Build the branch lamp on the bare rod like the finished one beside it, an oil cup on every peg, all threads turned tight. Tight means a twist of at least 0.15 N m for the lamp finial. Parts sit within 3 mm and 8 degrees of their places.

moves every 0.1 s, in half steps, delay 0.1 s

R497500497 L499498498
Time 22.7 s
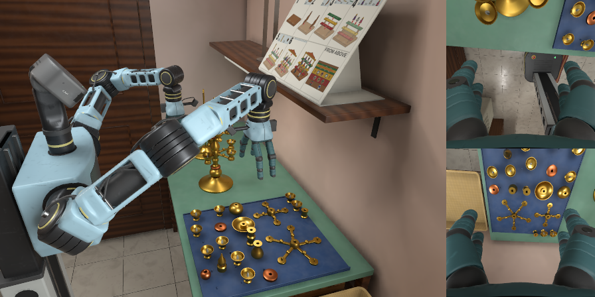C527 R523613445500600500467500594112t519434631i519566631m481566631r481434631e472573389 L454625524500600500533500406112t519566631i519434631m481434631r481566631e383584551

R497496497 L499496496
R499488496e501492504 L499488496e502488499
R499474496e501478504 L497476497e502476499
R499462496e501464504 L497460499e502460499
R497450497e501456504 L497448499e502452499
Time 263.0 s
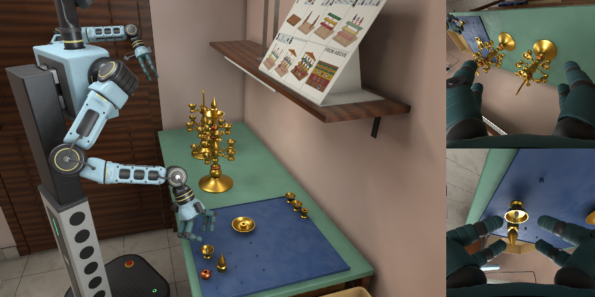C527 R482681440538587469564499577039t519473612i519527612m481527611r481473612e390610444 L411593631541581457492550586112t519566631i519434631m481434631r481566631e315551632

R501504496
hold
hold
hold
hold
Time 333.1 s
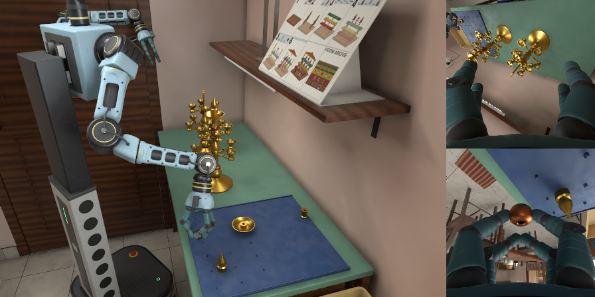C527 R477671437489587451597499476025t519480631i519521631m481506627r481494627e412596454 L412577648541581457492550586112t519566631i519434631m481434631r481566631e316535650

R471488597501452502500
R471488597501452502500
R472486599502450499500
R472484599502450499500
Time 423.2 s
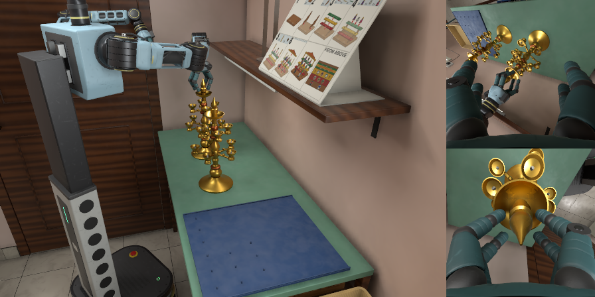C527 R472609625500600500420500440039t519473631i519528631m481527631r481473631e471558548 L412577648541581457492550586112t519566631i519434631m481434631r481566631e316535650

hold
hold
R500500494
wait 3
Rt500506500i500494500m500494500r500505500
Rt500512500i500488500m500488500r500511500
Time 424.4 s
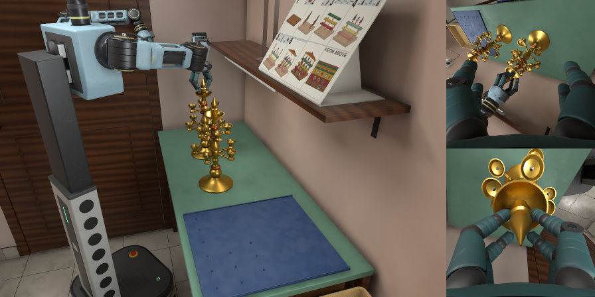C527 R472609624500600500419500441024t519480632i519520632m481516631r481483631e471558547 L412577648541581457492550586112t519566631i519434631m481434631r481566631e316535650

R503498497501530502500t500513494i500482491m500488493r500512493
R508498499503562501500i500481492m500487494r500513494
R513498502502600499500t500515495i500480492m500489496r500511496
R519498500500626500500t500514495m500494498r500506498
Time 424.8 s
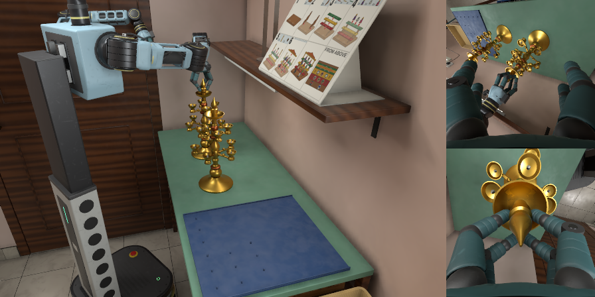C527 R472609625500600500414500449022t518481631i519519631m481508627r481491627e471558547 L412577649541581457492550586112t519566631i519434631m481434631r481566631e316535650

R522496496500642500500e494496508
R523498492500648500500
R522498486500650500500
R519498482500650500500
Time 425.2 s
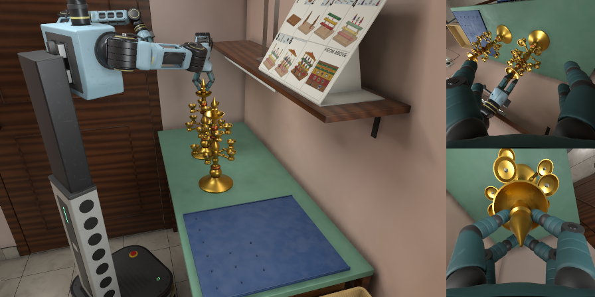C527 R476609625500600500404500530022t518481631i519519631m481506626r481494626e471559548 L412577648541581457492550586112t519566631i519434631m481434631r481566631e315535650

R517498477500650500500
R512498474500650500500
R507498472500650500500e511514483
R503498471500650500500e512512481
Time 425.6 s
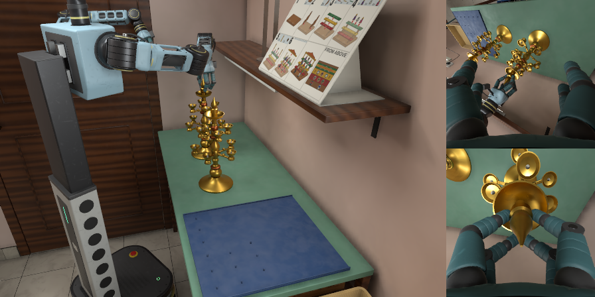C527 R479609622500600500462500593022t518482631i519520631m481506626r481494626e472561545 L412577648541581457492550586112t519566631i519434631m481434631r481566631e316535650

R498498471501650502500
R492498473501650502500
R489498474501650502500
R484498478498650501500
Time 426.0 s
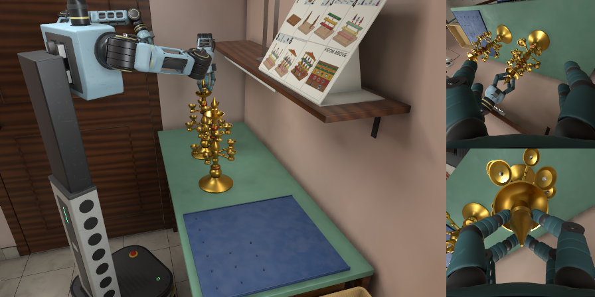C527 R478609618500600500548500588022t518482631i519520631m481506626r481494626e475564541 L412577649541581457492550586112t519566631i519434631m481434631r481566631e316535650

R481498481499650503500
R478498487501650502500e494518500
R478498491500650500500
R478498497500652500500
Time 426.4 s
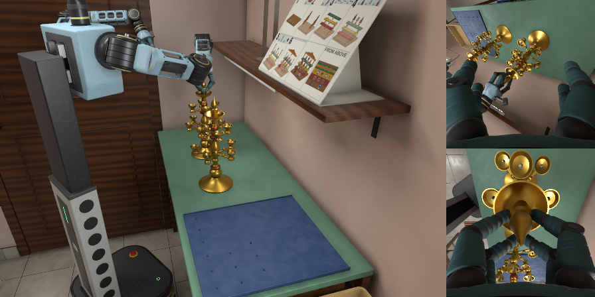C527 R476609616500600500596500529022t519481631i519520631m481506626r481494626e474569540 L412577649541581457492550586112t519566631i519434631m481434631r481566631e316535650

R477498502500652500500
R481498507500648500500
R484498508500630500500
R489498506500606500500
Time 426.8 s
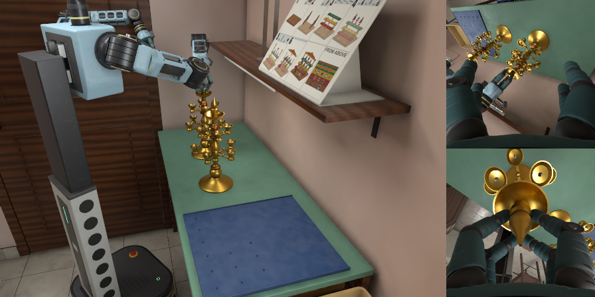C527 R471609617500600500577500436022t518481631i519519631m481506626r481494626e471572542 L412577649541581457492550586112t519566631i519434631m481434631r481566631e316535650

R492498503500568500500
hold
hold
hold
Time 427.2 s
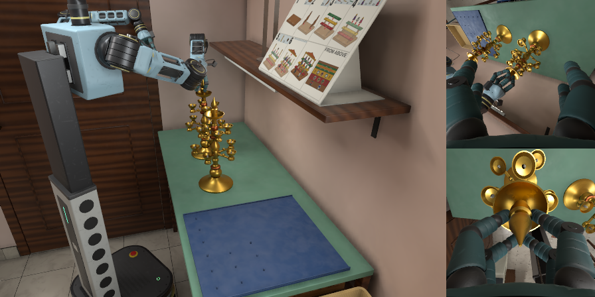C527 R470609619500600500538500407022t518481631i519519631m481506626r481494626e468574544 L412577649541581457492550586112t519566631i519434631m481434631r481566631e316535650

hold
R498498494500500500500
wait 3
R500498494500498500500t500512496i500483494m500495498r500504498
Rt500505499i500493498m500498499r500502499
R500498494500496500500t500499500i500501500m500501500r500499500
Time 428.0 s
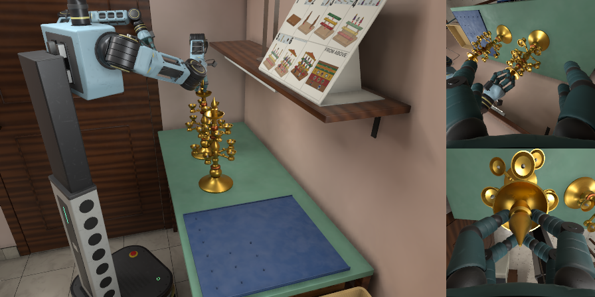C527 R470609619500600500537500407022t518481631i519519631m481506627r481494626e468574544 L412577649541581457492550586112t519566631i519434631m481434631r481566631e316535650

R499498492500492500500t500497500i500503500m500503500r500497500
R500498489500468500500t500496500i500505500m500505501r500495501
R503498486500438500500t500493500i500508500m500514503r500487503
R509498484500400500500t500492499i500506500m500515503r500485503
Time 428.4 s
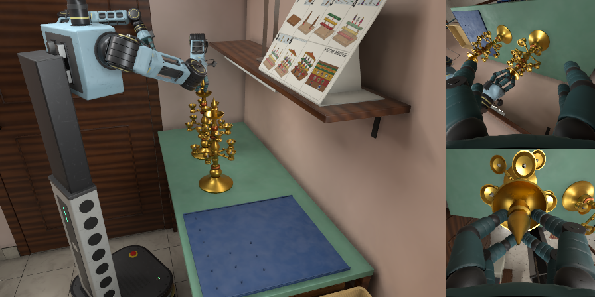C527 R470609618500600500546500411030t518476631i519522631m481509627r481490627e468574544 L412577648541581457492550586112t519566631i519434631m481434631r481566631e316535650

R515498484500372500500t500496500m500514503r500486503
R520500484500356500500t501500500i500501500m500509502r500491502
R523498487501352502500t500502500m500506501r500494501e522474486
R523500492501352502500r500497501e520472491
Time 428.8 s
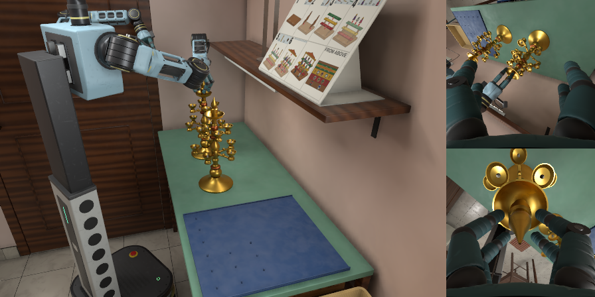C527 R473609616501600500594499465039t519472631i519527631m481524630r481476630e471572541 L412577648541581457492550586112t519566631i519434631m481434631r481566631e316535650

R523498498500350500500e515468499
R523498505500350500500
R520498510502350499500r500499500
R517498513502350499500
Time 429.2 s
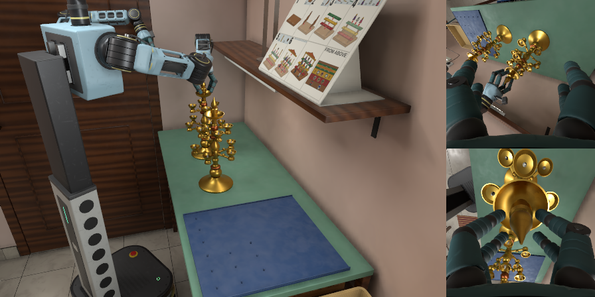C527 R477609616500600500587500550038t518473631i519527631m481526631r481473631e474567540 L412577648541581457492550586112t519566631i519434631m481434631r481566631e316535650

R514500514500350500500
R509498518500350500500
R503498520500350500500
R497498520502350499500
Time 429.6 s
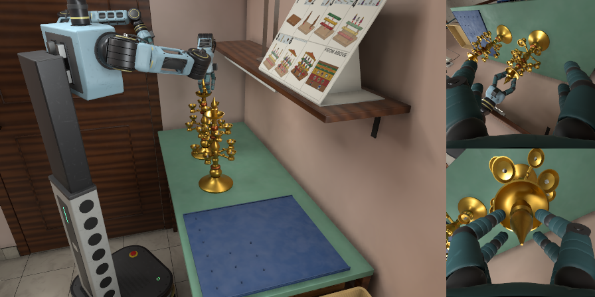C527 R479609620500600500516500599038t518473631i519527631m481526631r481473631e474564543 L412577648541581457492550586112t519566631i519434631m481434631r481566631e316535650

R492498520502350499500e486478526
R489498517502350499500e488476521
R484498514500350500500
R482498509500350500500
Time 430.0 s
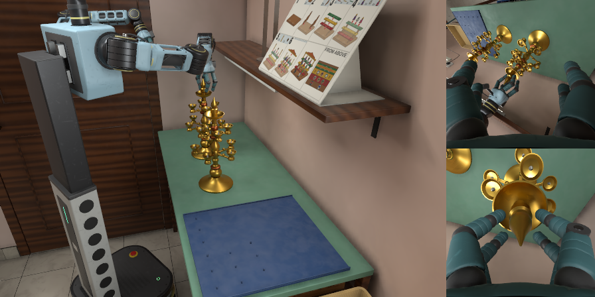C527 R478609623500600500442500582038t518473631i519527631m481526631r481473631e472560547 L412577648541581457492550586112t519566631i519434631m481434631r481566631e316535650

R477500506500350500500
R477498500502350499500
R477498495502354499500
R480498490502370499500
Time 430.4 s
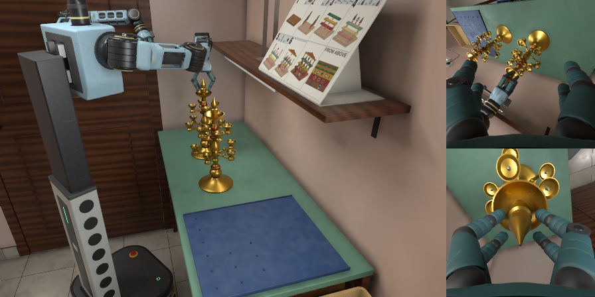C527 R474609625500600500400500496038t518473631i519527631m481526631r481473631e470559548 L412577649541581457492550586112t519566631i519434631m481434631r481566631e316535650

R483498489500394500500
R488498491500432500500
hold
hold
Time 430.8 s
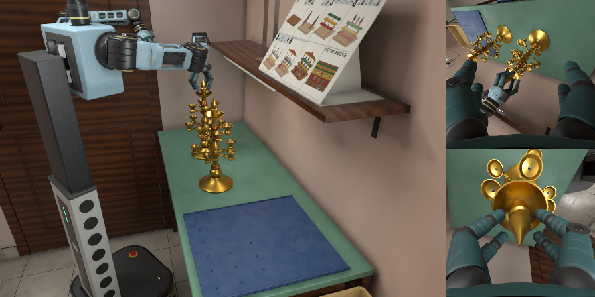C527 R472609624500600500419500442038t518473631i519527631m481526631r481473631e471559547 L412577648541581457492550586112t519566631i519434631m481434631r481566631e316535650

R501500496
hold
Rt500505500i500494500m500495500r500505500
Rt500511500i500488500m500489500r500511500
R499498496t500511500i500488500r500511500
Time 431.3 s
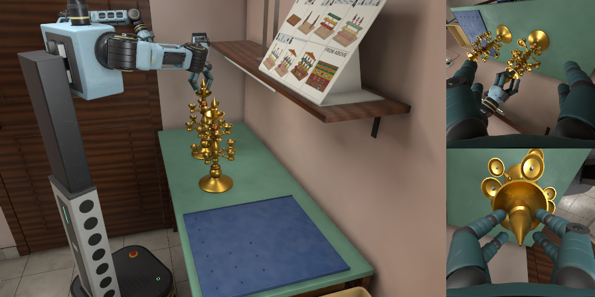C527 R472609624500600500420500440034t518475631i519525631m481525631r481475631e471559547 L412577648541581457492550586112t519566631i519434631m481434631r481566631e316535650

R499498496500502500500t500511500i500489500m500489500r500511500
Rt500505498i500491497m500494498r500507498
R499500496500502500500t500512494i500480491m500486493r500515493
R499500498500506500500t500518491i500471485m500479488r500521488
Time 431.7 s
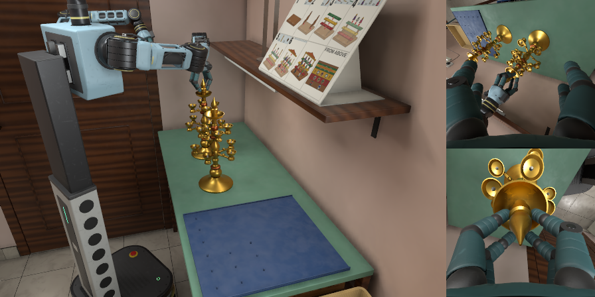C527 R472609624500600500419500441024t518480632i519520632m481514630r481486630e471559547 L412577648541581457492550586112t519566631i519434631m481434631r481566631e316535650

R504498499500528500500i500472486m500482490r500518490e496494506
R507496502502556499500t500521492i500470485m500486493r500514493
R513496502502592499500t500520492
R518498502500616500500
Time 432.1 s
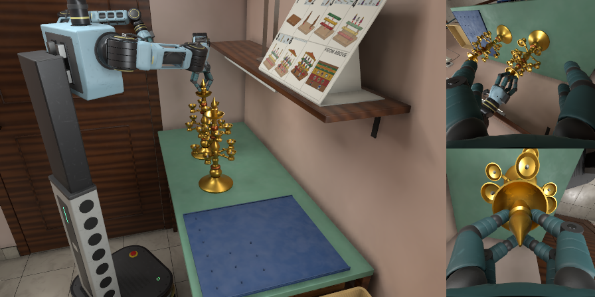C527 R472609625500600500412500453022t518481630i519519631m481506626r481494626e471558548 L412577648541581457492550586112t519566631i519434631m481434631r481566631e316535650

R521498499500630500500
R521498494500634500500e497500503
R522498490500636500500e501502497
R521498486500636500500e504502494
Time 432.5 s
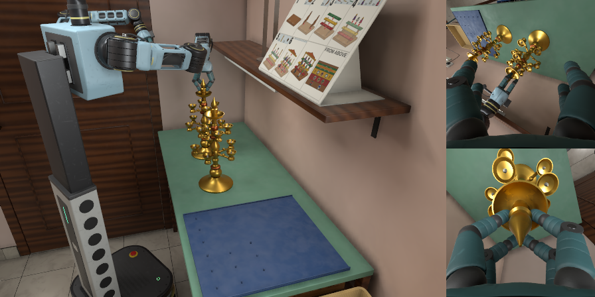C527 R476609625500600500405500531022t518481630i519519631m481505626r481495626e470559548 L412577648541581457492550586112t519566631i519434631m481434631r481566631e316535650

R517498481500636500500e507506491
R513498478500634500500
R510498480500618500500
R508498480500600500500
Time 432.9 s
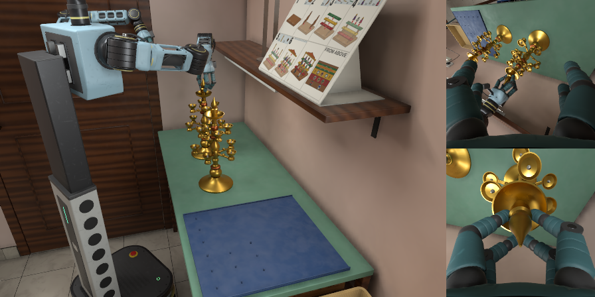C527 R478610623500600500456500590022t518481630i519519631m481505626r481495626e472560546 L412577648541581457492550586112t519566631i519434631m481434631r481566631e316535650

R504498482500584500500
R502498482500576500500
R500498483500572500500
R500498483498568501500
